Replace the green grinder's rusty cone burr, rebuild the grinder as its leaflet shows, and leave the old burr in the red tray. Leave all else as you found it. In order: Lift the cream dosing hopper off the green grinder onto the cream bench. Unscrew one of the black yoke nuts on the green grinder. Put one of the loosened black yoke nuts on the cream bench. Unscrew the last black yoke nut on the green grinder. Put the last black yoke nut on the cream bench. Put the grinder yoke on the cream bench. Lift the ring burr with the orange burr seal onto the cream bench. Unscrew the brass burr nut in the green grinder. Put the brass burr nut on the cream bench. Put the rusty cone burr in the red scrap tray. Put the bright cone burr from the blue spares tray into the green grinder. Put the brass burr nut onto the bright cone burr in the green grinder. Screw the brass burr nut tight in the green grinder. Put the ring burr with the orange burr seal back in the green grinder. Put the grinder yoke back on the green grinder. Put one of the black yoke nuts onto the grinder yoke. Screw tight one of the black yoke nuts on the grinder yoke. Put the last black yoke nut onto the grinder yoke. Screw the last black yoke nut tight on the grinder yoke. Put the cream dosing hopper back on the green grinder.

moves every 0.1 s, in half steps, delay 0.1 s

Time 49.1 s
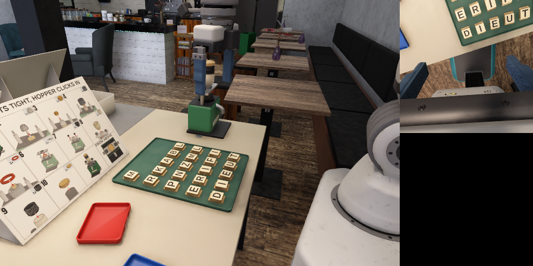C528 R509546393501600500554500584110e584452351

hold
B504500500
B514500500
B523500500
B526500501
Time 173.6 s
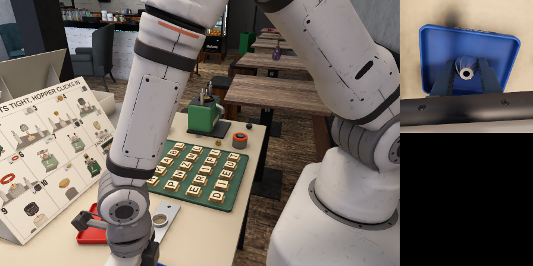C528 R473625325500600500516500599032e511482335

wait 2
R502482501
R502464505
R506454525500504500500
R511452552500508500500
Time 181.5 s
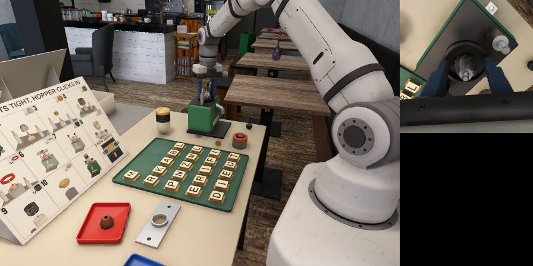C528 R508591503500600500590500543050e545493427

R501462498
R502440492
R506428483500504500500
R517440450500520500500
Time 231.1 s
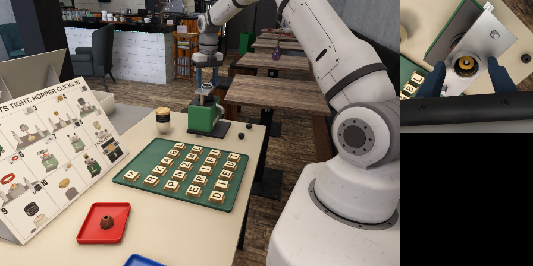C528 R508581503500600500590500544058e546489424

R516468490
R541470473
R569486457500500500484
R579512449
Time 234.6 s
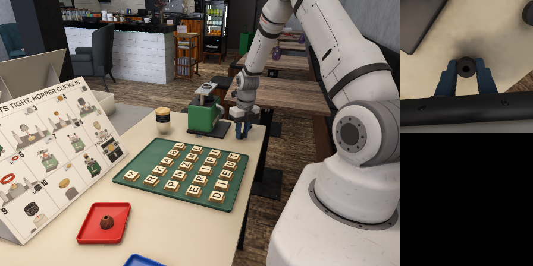C528 R544625480500600500590500544025e558489430

R499464502
R494440508
R487424514
R481412522
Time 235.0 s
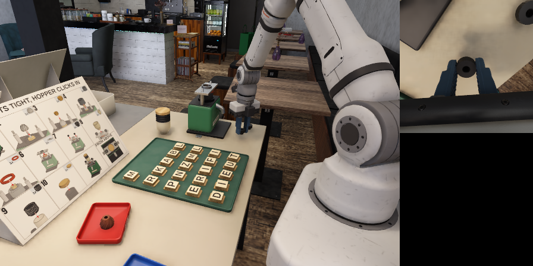C528 R543616481500600500590500544025e559483424

R476408527
R472410531500502500500
R469414534
R463418542500502500500
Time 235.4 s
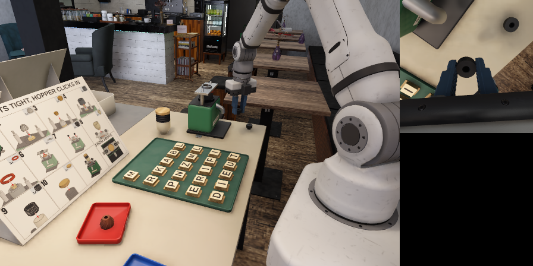C528 R538596487500600500590500543025e559478418

R456426550
R454432556500502500500
R451438557500504500500
R445446560
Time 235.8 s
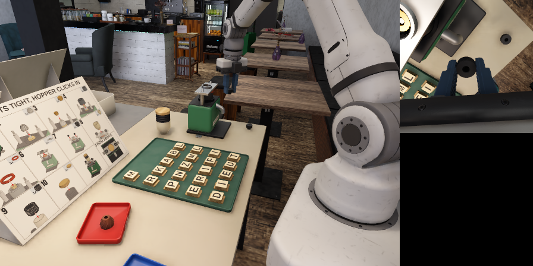C528 R528580498500600500591500541025e555481420

R443460566500502500500
R443476566500502500500
R448490559500504500500
R467508537
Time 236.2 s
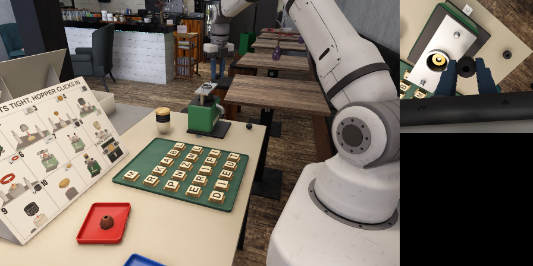C528 R515572512501600500592500540025e548494430

R487522518
R497516505
R500506500
hold
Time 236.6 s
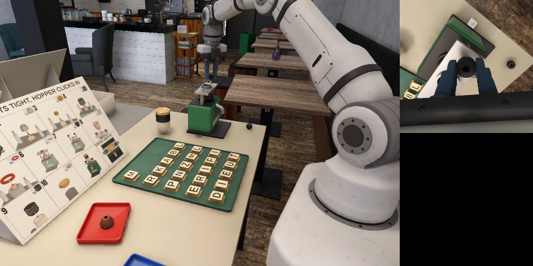C528 R512575516500600500592500539025e547497432

hold
R500506500
R501512498
R501516498
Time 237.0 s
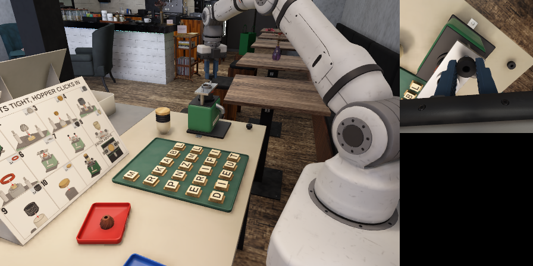C528 R512576516500600500592500539025e547498432

R500514500
R500514500
R500512500502508501500
R499508502502546501500
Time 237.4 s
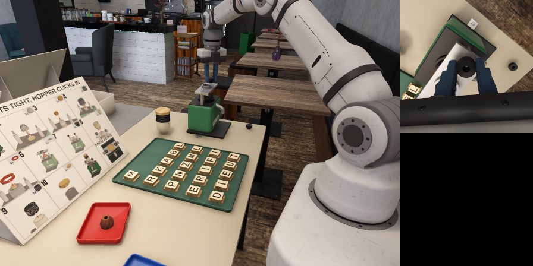C528 R513579516500600500592500538025e547498432

R499508502499588502500
R499508502499606502500
R499508502499610502500
R499508502499612502500
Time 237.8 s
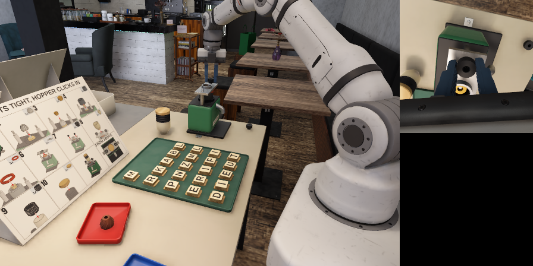C528 R512579516500600500597500476025e547498432

R501508503499612502500
R502508501501612503500
R502508501502612501500
R502508501499612502500
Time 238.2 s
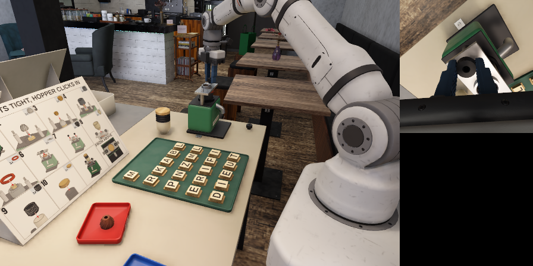C528 R512579516500600500547500412025e547498432

R502508501499612502500
R502508501500612500500
R503508499500612500500
R503508499500612500500
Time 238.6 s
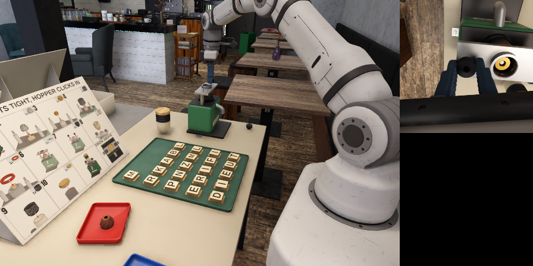C528 R512579516500600500466500406025e547499433

R503508499500604500500
R503508499500566500500
R501508498500524500500
hold
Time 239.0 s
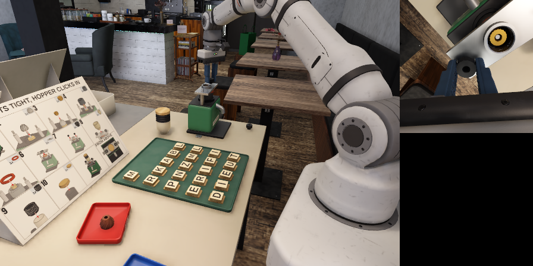C528 R512579516500600500419500442025e547499433

hold
R500500500
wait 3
R500500500500500500515
R500500500500500500507
hold
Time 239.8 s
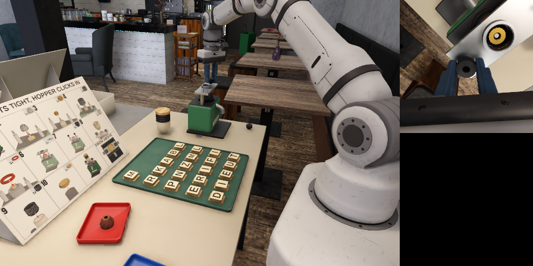C528 R512579516500600500418500442031e547499433

hold
R500500500500482500500
R501502498500436500500
R502504496500398500500
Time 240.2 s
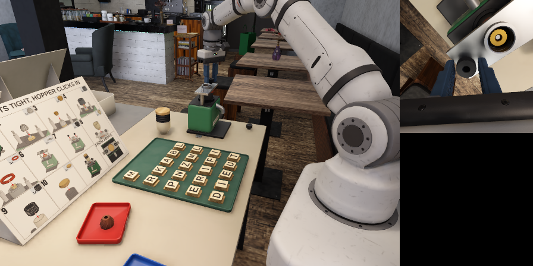C528 R512580516500600500433500426032e547499433

R501502498500384500500
R502498501500382500500
R502498501500382500500
R501498498500382500500
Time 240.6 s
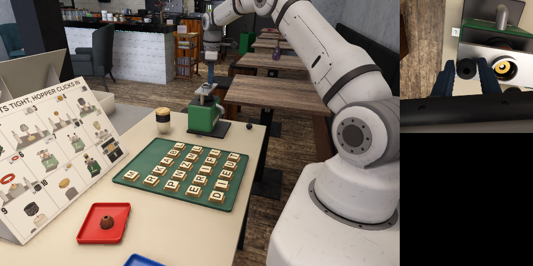C528 R512580516500600500515500401032e547498433

R501498498500382500500
R500498500500382500500
R500500500501382498500
R500500500501382498500
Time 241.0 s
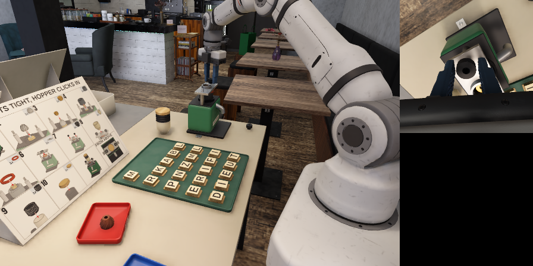C528 R512580516500600500586500449032e547498432

R500500500500382500500
R500500500500382500500
R500500500501382498500
R501498498501382498500
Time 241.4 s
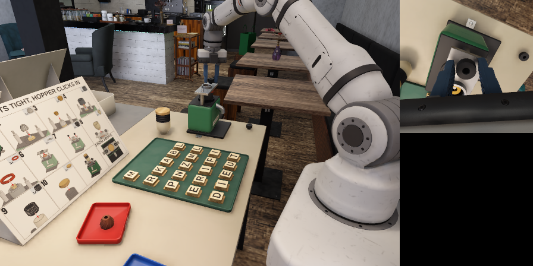C528 R512580516500600500593500536032e547498432

R501498498498382499500
R500500500500382500500
R500502500501382498500
R500498500501382498500
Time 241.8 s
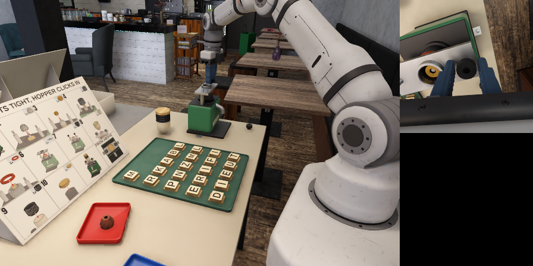C528 R512580516500600500531500595032e547498432

R500498500500380500500
R500500500500380500500
R500500500501382498500
R500500500501382498500
